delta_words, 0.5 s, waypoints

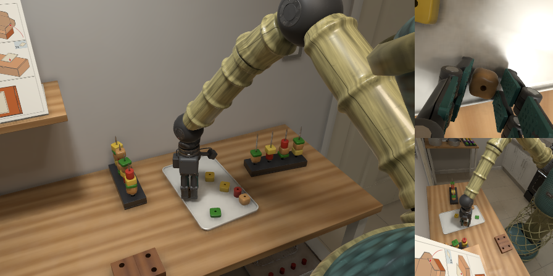R -50 779 879, 0 100 1, -2 1 -100, 37. Base. Camera 814, 0 55 83, 100 -1 0

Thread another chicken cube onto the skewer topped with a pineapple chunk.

R right 1 away 1 close 9 B500500500
